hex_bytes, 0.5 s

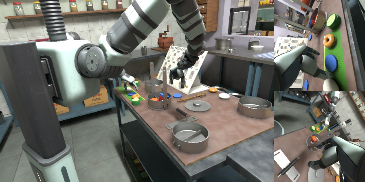R 163 290 769, 0 100 0, -52 0 86, 38, tips 12 4 104, 13 73 105, 6 36 62, -8 34 55. L -77 433 1126, 11 96 25, -92 0 38, 48, tips 13 2 104, 13 -80 105, 5 -36 62, -8 -34 56. Base. Camera 1268, -3 37 93, 100 9 0

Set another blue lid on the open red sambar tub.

80080080080080080088180080080080080080080080080080080080087B7F699C80080080067F800800800800800800800800800800800800800800800
